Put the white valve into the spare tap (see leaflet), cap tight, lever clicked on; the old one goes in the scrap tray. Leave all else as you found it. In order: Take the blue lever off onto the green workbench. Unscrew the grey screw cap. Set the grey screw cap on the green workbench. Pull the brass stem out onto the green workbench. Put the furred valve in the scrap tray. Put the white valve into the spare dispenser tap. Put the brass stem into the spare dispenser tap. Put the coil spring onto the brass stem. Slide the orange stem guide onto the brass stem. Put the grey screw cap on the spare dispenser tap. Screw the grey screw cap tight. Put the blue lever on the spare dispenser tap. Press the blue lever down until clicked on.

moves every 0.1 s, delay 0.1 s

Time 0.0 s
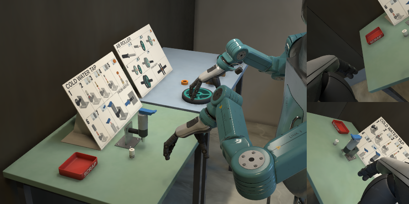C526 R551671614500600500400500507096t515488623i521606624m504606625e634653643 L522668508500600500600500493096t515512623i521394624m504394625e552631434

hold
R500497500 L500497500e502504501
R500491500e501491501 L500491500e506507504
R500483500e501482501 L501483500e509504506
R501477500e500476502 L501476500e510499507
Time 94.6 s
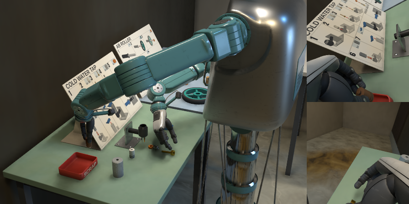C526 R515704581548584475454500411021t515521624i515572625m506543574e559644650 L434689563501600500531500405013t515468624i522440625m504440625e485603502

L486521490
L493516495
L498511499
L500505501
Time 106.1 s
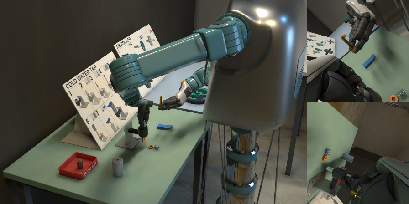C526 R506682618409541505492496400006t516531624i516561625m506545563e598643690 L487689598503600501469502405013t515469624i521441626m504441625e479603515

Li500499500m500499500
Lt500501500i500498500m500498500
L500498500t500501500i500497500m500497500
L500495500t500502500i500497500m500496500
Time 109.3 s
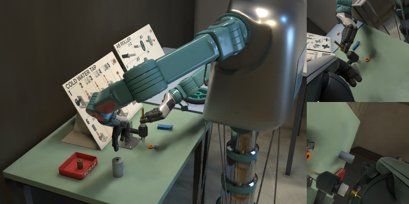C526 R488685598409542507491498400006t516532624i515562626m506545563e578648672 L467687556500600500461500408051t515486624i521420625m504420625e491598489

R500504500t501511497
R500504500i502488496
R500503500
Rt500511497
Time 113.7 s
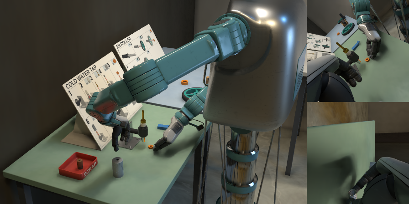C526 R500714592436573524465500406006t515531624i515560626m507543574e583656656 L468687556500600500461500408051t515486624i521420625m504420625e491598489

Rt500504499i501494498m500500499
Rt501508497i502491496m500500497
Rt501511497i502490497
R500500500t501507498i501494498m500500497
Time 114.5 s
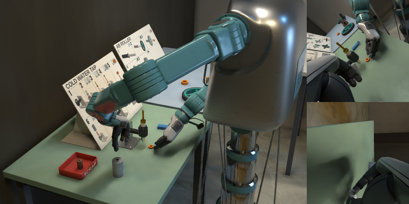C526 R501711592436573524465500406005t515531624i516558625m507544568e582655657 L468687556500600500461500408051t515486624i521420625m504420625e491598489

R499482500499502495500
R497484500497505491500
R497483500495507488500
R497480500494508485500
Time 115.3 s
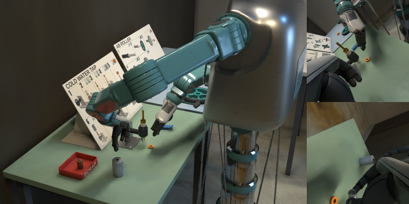C526 R500696592466592520450500413005t515531624i516559625m507544566e573651659 L467687556500600500461500408051t515486624i521420625m504420625e491598489

R496479502491508486500
R496479502491508486500
R495480502491508486500
R494480502490508486500
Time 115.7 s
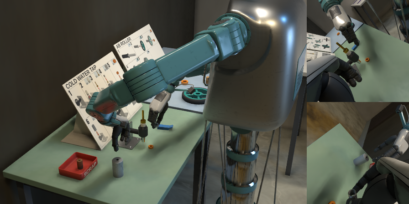C526 R499687592488599510440500420005t515531624i516559625m507544566e567648660 L468687556500600500461500408051t515486624i521420625m504420625e491598489

R494480503490508487500
R494480504489508487500
R493481504489508487500
R492481504489508488500
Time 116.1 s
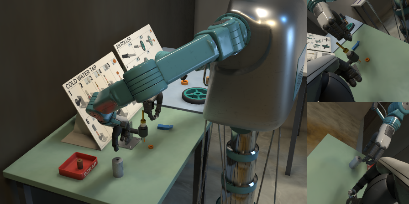C526 R497679593508600494431501427005t515531624i516559625m507544566e563645660 L468687556500600500461500408051t515486624i521420625m504420625e491598489

R491481504488508489500
R491483505488509488500
R489484507488508489500
R487486507487508489500
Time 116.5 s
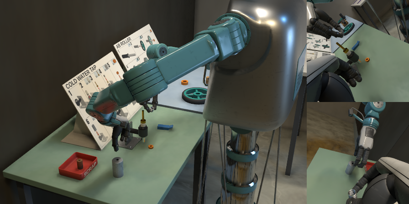C526 R494670595524593472422501437005t515531624i516559625m507544566e560643659 L468687556500600500461500408051t515486624i521420625m504420625e491598489

R485490508487508490500
R484494509486508490500
R485501509486508491500
R487507507487508492500e499499501
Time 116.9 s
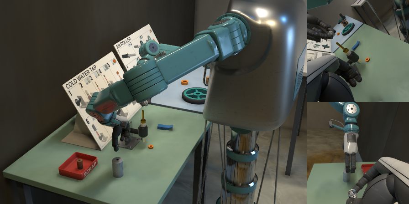C526 R488666597532582453416501445005t515531624i516559625m507544566e558642659 L468687556500600500461500408051t515486624i521420625m504420625e491598489

R492510505488508492500e501500504
R495509504490506494500e503502503
R498508502494504497500e503503500
R500505500
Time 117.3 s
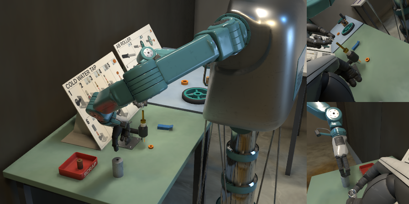C526 R485670599534570437411501454005t515531624i516559625m507544566e559642659 L468687556500600500461500408051t515486624i521420625m504420625e491598489

R500503500
hold
R500500500
hold
hold
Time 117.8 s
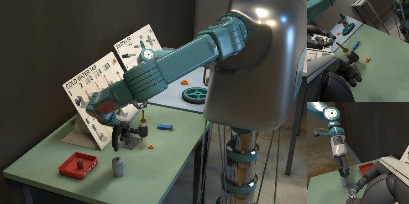C526 R485671599533570436411501455005t515531624i516559625m507544566e559642659 L468687556500600500461500408051t515486624i521420625m504420625e491598489

R501501500
R502502500501500500500
R503503501
R502503501501500500500
R501503500
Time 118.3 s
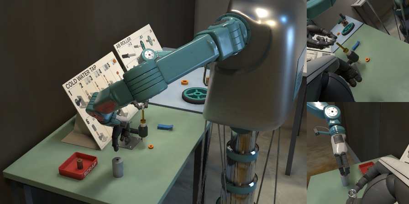C526 R486672599533570437411501455005t515531624i516559625m507544566e560643659 L468687556500600500461500408051t515486624i521420625m504420625e491598489

R500504500
R500505500
R500506500
R500507499
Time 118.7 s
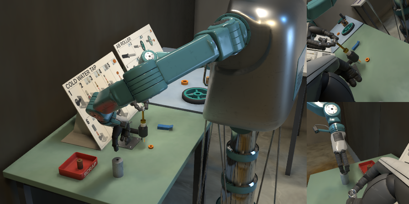C526 R486674599533571437411502455005t515531624i516559625m507544566e560643659 L468687556500600500461500408051t515486624i521420625m504420625e491598489

R500509500
R500510500
R500511500
R500512500
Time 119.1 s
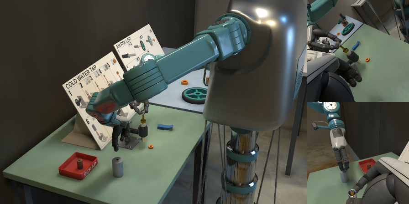C526 R486678599533571437411502454005t515531624i516559625m507544566e560644658 L468687556500600500461500408051t515486624i521420625m504420625e491598489

R500511500
R500509500
R500507500e498498502
R500507500e498497504
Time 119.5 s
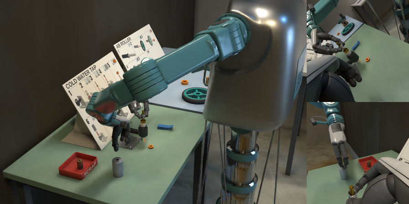C526 R486682599533570437411502454005t515531624i516559625m507544566e560644657 L468687556500600500461500408051t515486624i521420625m504420625e491598489

R500506501e498498503
Rt501504499m500500501e499499502
R500501500
hold
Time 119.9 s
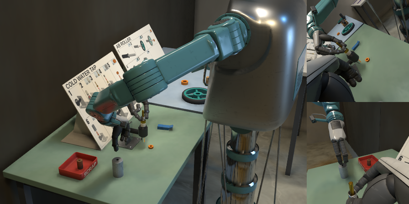C526 R486684599533571437411502454005t515531624i516559625m507544567e560643658 L467687556500600500461500408051t515486624i521420625m504420625e491598489

hold
Rt500502500i500498500
R499499501t499500500i500499500
Rt500499500i500501500
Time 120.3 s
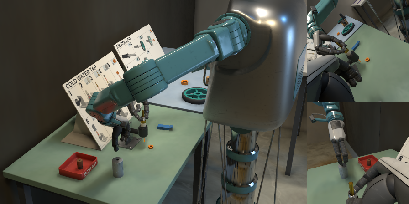C526 R486684599533571437411502455006t516531624i516559626m507544567e560643658 L468687556500600500461500408051t515486624i521420625m504420625e491598489

R500499501t500498500i500502500
R500499501t501498500i500503500
R499498502t500497500
R497494506t500492500i500510500m500500502
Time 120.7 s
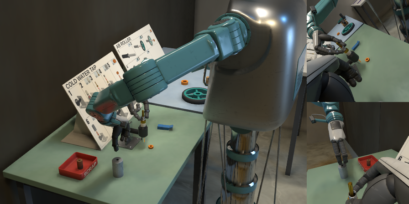C526 R486683599533571437411502455009t516529624i516561626m507544567e560643658 L468687556500600500461500408051t515486624i521420625m504420625e491598489

R495489510t499494500
R493486512t500496500m500500502
R493486512501499501500t500499500i499503500m500500502
R497488515504497503500m499500505
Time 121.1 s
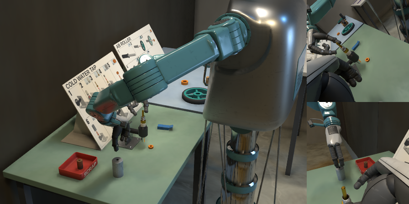C526 R484679604533571438411501454019t515523624i516570626m507544569e558641661 L468687556500600500461500408051t515486624i521420625m504420625e491598489

R503489519507496507500
R513493521509494510500m500500502
R522498519511493511500m500500501
R528504510512493512500
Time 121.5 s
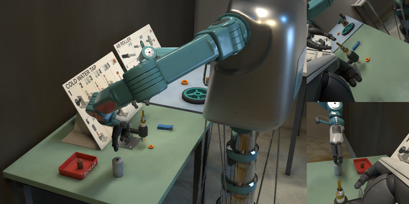C526 R488675613527583451415497447020t515522624i515571626m506543573e563641670 L467687556500600500461500408051t515486624i521420625m504420625e491598489

R530510500512492512500
R530515493512492511500
R527518488512492511500 L500500500
R522522483511492512500
